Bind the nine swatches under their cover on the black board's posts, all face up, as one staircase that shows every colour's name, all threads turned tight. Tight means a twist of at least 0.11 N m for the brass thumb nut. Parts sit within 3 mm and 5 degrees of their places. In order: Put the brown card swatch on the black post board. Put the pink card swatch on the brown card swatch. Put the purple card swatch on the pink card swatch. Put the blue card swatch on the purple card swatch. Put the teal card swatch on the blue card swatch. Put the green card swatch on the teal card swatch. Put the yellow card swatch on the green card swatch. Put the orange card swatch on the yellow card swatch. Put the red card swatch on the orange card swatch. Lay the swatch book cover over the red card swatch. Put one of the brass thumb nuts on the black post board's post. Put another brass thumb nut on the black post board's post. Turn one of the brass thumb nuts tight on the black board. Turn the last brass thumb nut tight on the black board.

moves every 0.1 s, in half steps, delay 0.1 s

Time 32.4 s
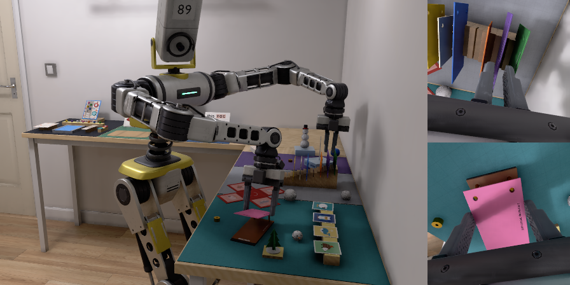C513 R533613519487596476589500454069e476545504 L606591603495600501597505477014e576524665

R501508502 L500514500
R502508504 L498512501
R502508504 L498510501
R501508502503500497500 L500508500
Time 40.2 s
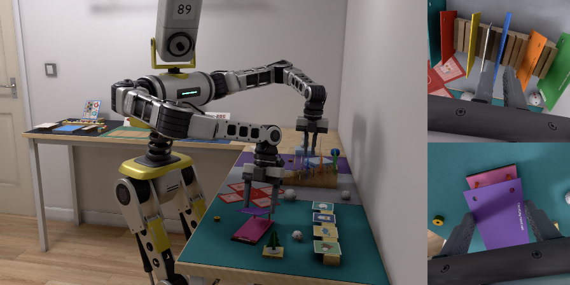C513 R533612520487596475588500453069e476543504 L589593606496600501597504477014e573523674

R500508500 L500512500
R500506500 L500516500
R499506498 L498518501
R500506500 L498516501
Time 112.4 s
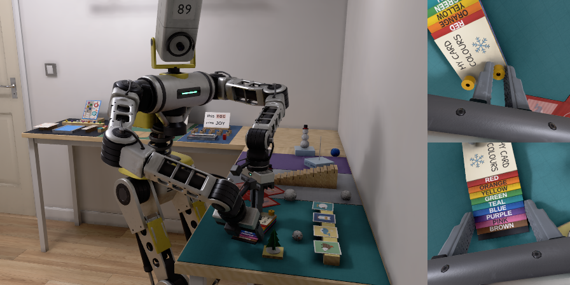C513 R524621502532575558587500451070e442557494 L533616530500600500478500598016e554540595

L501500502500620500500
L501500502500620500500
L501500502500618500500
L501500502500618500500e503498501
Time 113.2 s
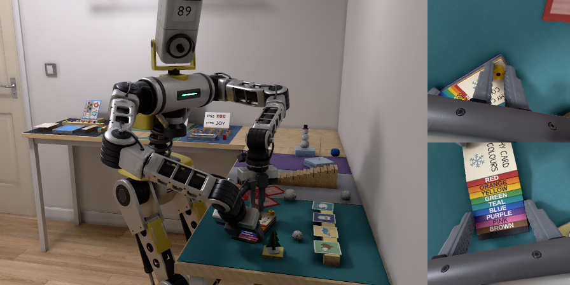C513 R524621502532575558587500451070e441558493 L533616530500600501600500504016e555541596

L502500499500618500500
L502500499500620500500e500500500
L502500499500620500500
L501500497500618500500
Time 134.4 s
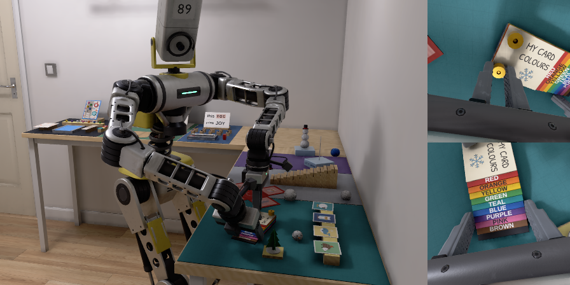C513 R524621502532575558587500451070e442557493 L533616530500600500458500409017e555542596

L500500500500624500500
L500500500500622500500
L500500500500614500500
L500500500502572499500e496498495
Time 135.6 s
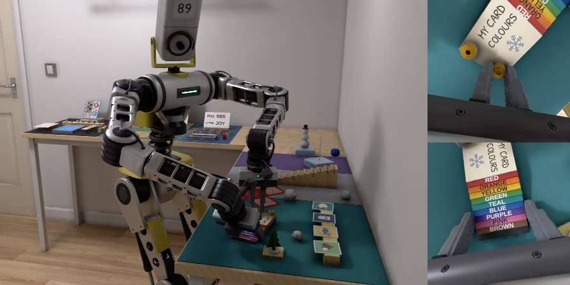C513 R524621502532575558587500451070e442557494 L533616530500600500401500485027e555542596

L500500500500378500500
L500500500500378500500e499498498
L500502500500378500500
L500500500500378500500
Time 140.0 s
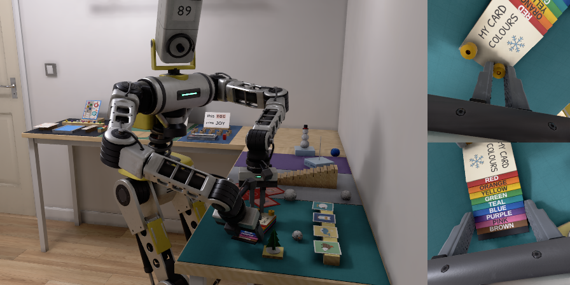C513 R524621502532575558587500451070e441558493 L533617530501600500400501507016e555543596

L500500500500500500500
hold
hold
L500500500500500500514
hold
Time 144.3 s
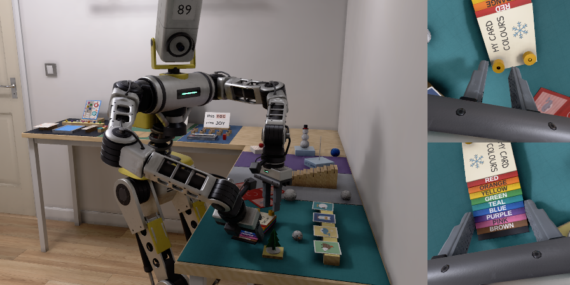C513 R524621502532575558587500451070e442557493 L543612524500600500445500583030e552538593

L501518502
L503516501
L500512500498506501478
L500506500497548499500e503502501
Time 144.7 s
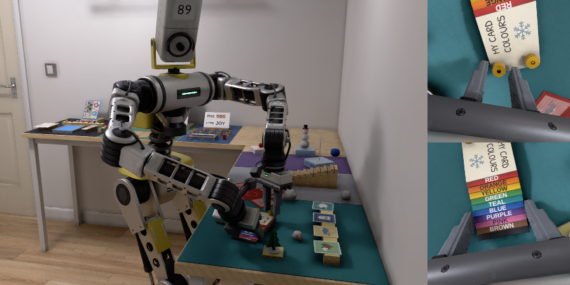C513 R524621502532575558587500451070e442557493 L543615524500600500445500584028e552540593

L500502500499592498500
L500502500500614500500e499504498
L500502500500618500500
R501500502500500500500 L500502500500620500500
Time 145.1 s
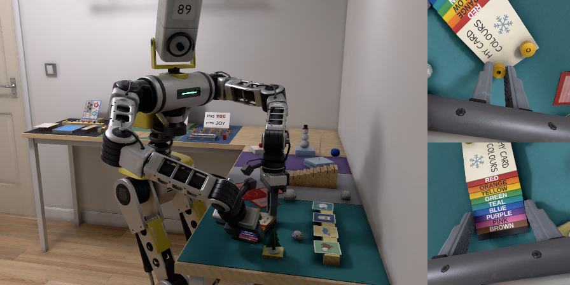C513 R524621502532575558587500451070e442557493 L543616524500600499508501600017e552540593

L500502500500620500500e500504500
L500502500500618500500
L500502500500618500500
R500500500 L500502500500618500500e497500499
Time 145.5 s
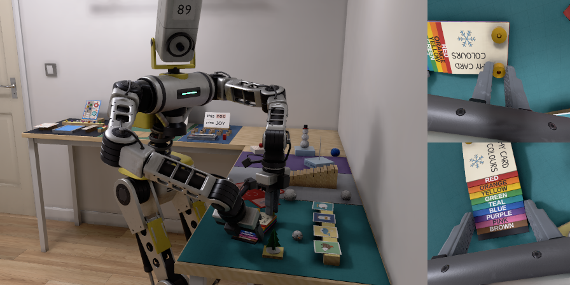C513 R524621502533575558587500451070e441557493 L543616524500600500581501558017e552542594

L500502500500620500500
L500502500499620498500
L500502500499618498500
L500502500500618500500e500502500
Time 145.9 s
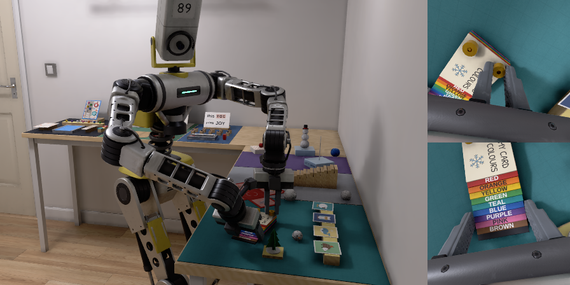C513 R524621502533575558587500451070e442556493 L543616524500600500597500474017e552542594

L500504500500618500500
L500502500500620500500
L500502500500620500500e500504500
L500504500500618500500
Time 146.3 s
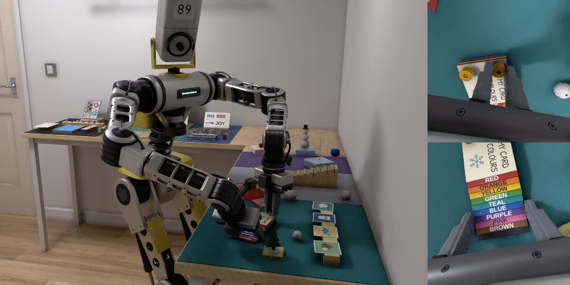C513 R524621502533575558587500451070e441557493 L543616524500600500542500409017e552543594

L500504500499618498500e500498500
L500504500499620498500
L500504500500620500500
L500504500500618500500e500502500
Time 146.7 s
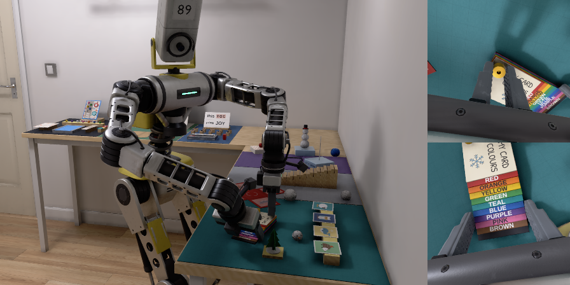C513 R524621502533575558587500451070e441557493 L543616524501600500468500405017e552543594

L500504500500618500500
L500504500500620500500
L500504500500612500500
L500504500500570500500
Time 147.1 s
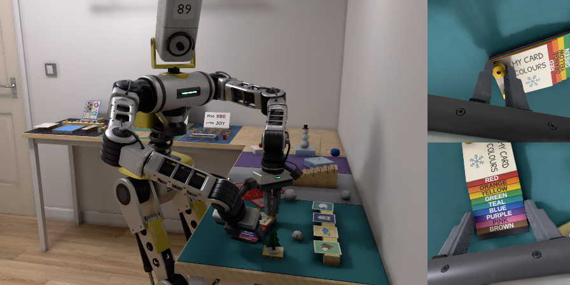C513 R524621502533575558587500451070e442557493 L543616524500600500407500464017e552544594

L500504500500526500500
hold
hold
L500500500500500500500
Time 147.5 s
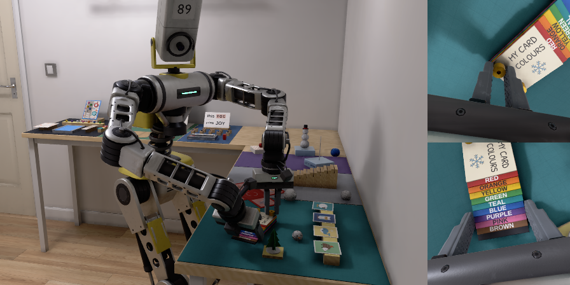C513 R524621502533575558587500451070e442557493 L543616524500600500400500495017e553544594

hold
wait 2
L500502500500448500510
L500502500500398500500
L500504500500380500500e498500501
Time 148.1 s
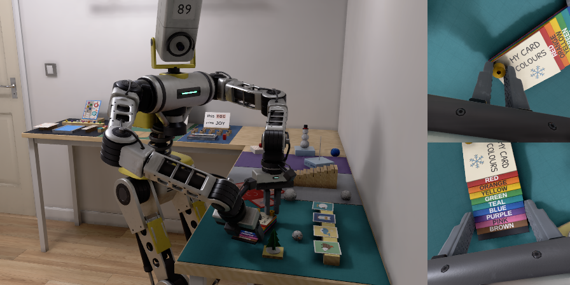C513 R524621502533575558587500451070e442557493 L543616524501600500408500460027e553545594

L500502500500378500500
L500500500500378500500
L498500501500378500500e500498500
L500500500500378500500
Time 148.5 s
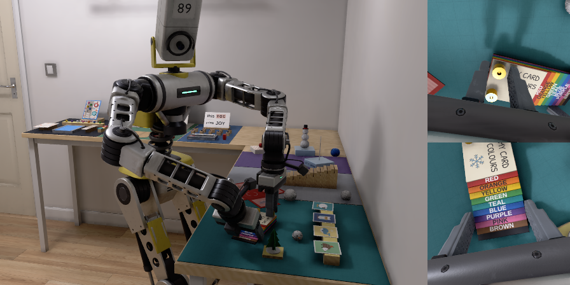C513 R524621502533575558587500451070e442557493 L543616525500600500474500403027e552545594

L499500498500378500500
L500500500500378500500e500496500
L500500500500378500500
L500500500500378500500
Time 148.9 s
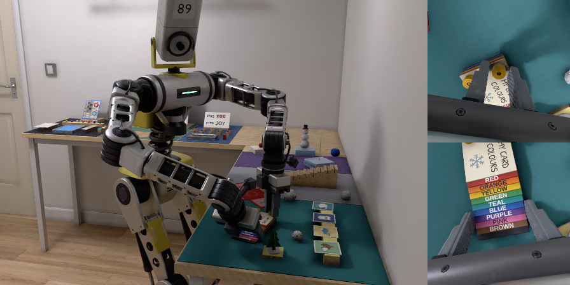C513 R524621502533575558587500451070e442557493 L543616524500600500550500413027e552545594

L500500500500378500500e500498500
L500500500500378500500
L500500500500378500500
L498502501500378500500e501496502
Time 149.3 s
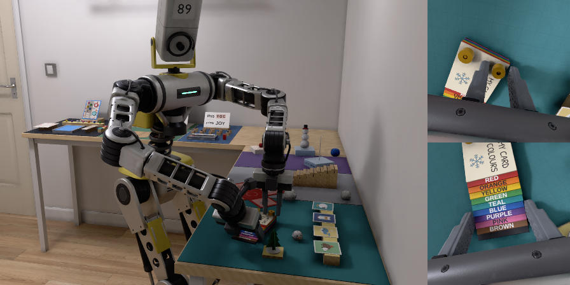C513 R524621502533575558587500451070e442557493 L543616524500600500600500496027e552545594

L500500500500378500500
L500500500500378500500
L500500500498378501500e503496503
L500500500498378501500
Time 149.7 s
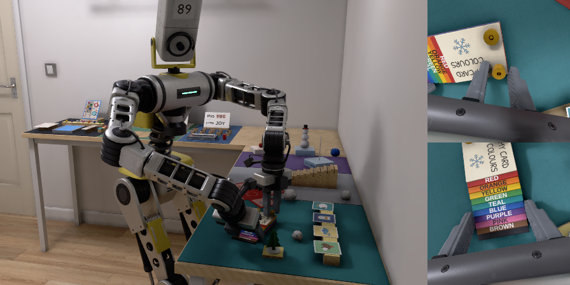C513 R524621502533575558587500451070e442557493 L543616524500600500573500568027e552544594

L500500500500378500500
L500500500501378502500e499498498
L500500500500378500500
L502500499500378500500
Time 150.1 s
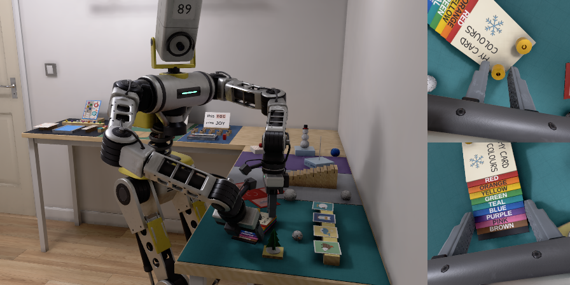C513 R524621502533575558587500451070e442557493 L543616524500600500481500598027e552544594

L500500500500394500481e499498498
L500500500500478500500
L499500498500568500500
L498500501500614500500e501500502
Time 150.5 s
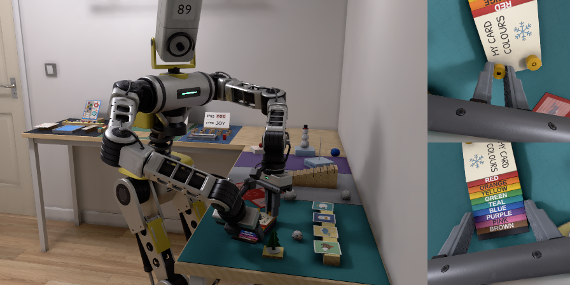C513 R524621502533575558587500451070e441557493 L543616524500600500453500588016e552543594

L500500500500622500500
L500500500500622500500
L500500500500622500500e500500500
L500500500500622500500
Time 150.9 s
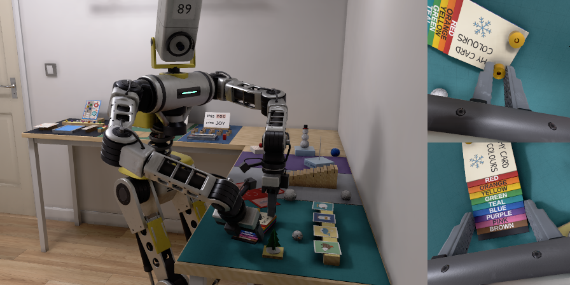C513 R524621502532575558587500451070e442557493 L543616524500600500549500587016e552544594

L500500500500622500500
L500500500500622500500e499500498
L500500500500622500500
L500500500500622500500
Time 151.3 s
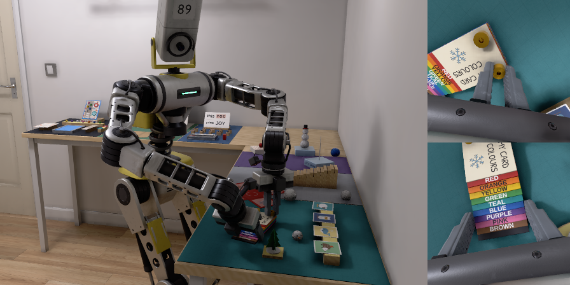C513 R524621502533575558587500451070e442557493 L543616524500600500596500527016e552544594

L500500500500622500500e499500498
L500500500500622500500
L500500500500622500500
L501500502500622500500e500498500
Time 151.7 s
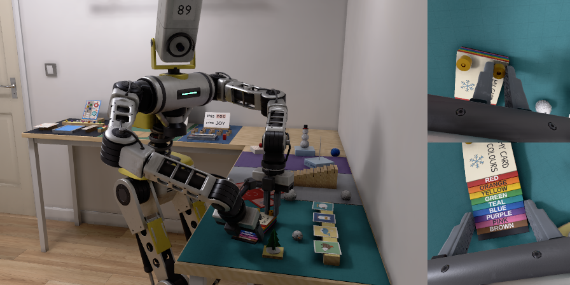C513 R524621502533575558587500451070e441557493 L543616524500600500574500433016e552545594

L501500502500622500500
L500502500500622500500
L500502500500622500500e500500500
L500500500500622500500
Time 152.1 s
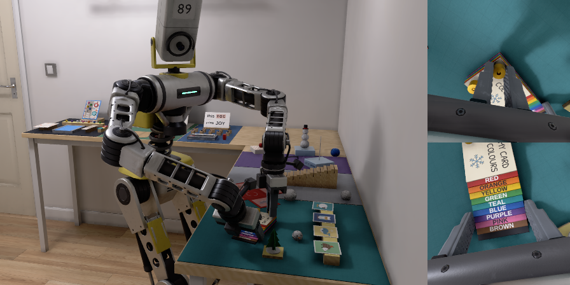C513 R524621502533575558587500451070e442557493 L543616524500600500494500400016e552545594

L500502500500622500500
L500502500500622500500e499500498
L500502500500622500500
L500502500500622500500
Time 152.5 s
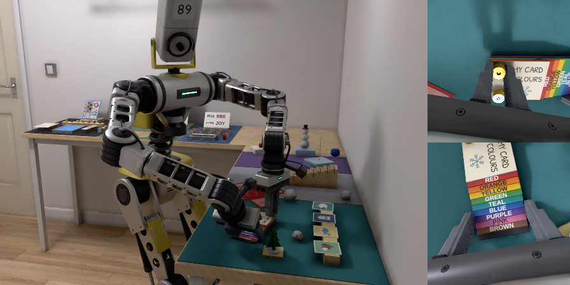C513 R524621502533575558587500451070e442557493 L543616524500600500418500443016e552545594

L500502500500614500500e501500502
L500502500500574500500
hold
hold
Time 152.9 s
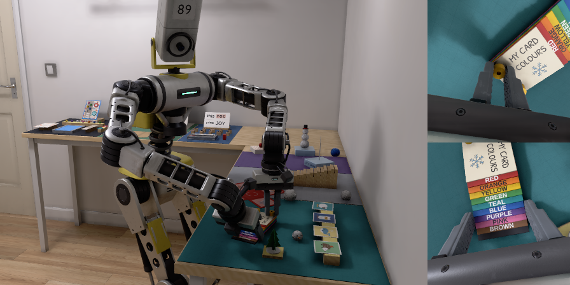C513 R524621502533575558587500451070e442557493 L543616524500600500400500494016e552545594

L500502500500500500500
L500502500500492500511
L500502500500450500500
L500500500500404500500
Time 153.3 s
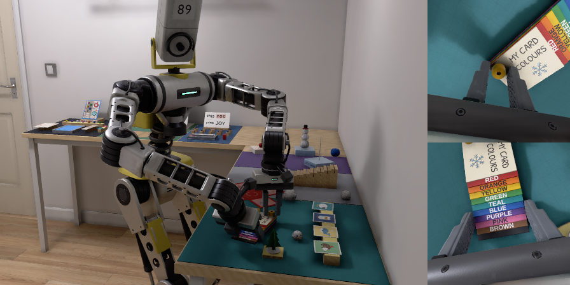C513 R524621502533575558587500451070e442557493 L543617524500600500402500480027e552545594

L500498500500382500500e499496498
L499498498500378500500
L499500498500378500500
L500500500500378500500e500498500
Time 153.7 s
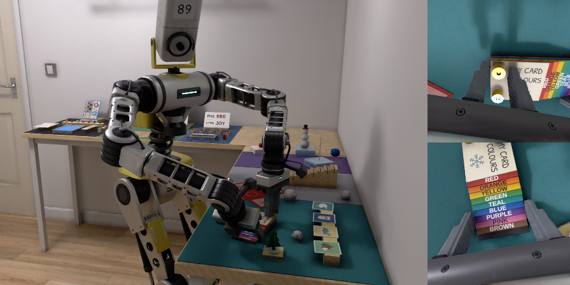C513 R524621502533575558587500451070e442557493 L543617524500600500453500412027e552545594

L502500499500378500500
L500498500500378500500
L498500501500378500500e500498500
L500500500500378500500
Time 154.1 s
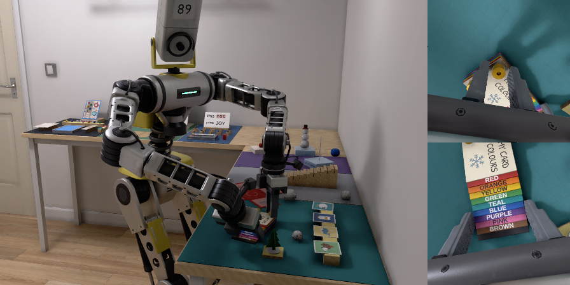C513 R524621502533575558587500451070e442557493 L543617524500600500540500408027e552545594

L500500500500378500500
L500500500500378500500e500496500
L500498500500378500500
L500498500501378502500
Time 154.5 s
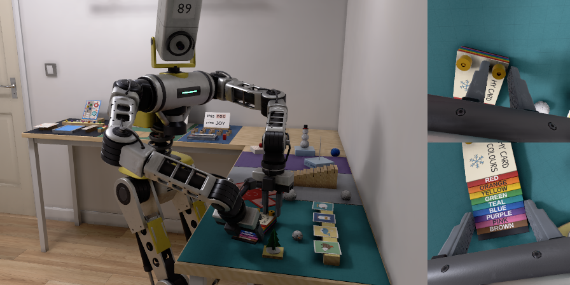C513 R524621502533575558587500451070e442556493 L543616524500600500597500474027e552544594

L500500500501378502500e500498500
L502500499500378500500
L499500498500378500500
L500500500500378500500e501496502
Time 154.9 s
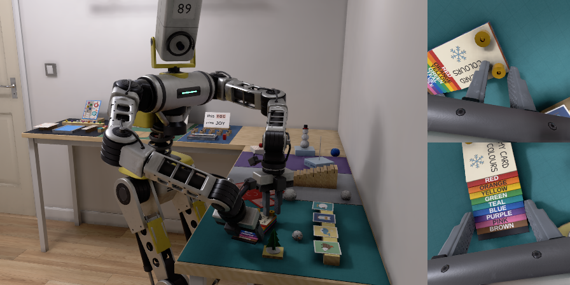C513 R524621502533575558587500451070e442557493 L543616524500600500580501560027e552545594

L500500500500378500500
L500498500500378500500
L500500500500378500500e500496500
L500500500500378500500
